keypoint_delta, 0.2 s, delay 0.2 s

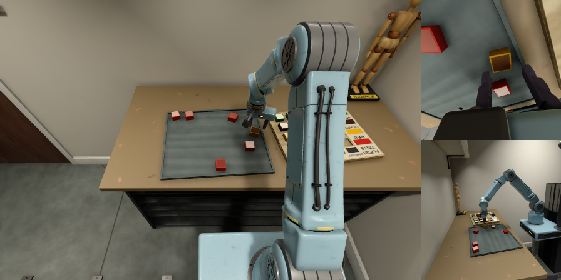R 168 595 571, 0 100 1, 96 0 -27, 46. Base. Camera 662, 0 78 63, 100 0 0

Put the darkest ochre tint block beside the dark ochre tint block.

R497530500 B500500500
